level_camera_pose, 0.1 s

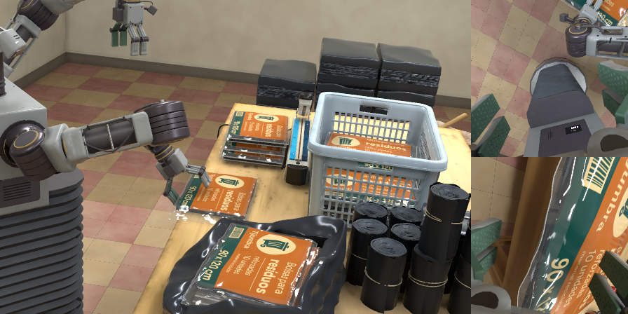R -61 916 1916, 62 78 -9, 77 -62 -12, 112. L -288 489 1997, 0 100 0, 60 0 -80, 112. Camera 1713, 3 38 93, 100 -8 0
R485729729562578491577438488112 L428622749500600500560500420112

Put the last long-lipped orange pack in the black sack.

R485731729
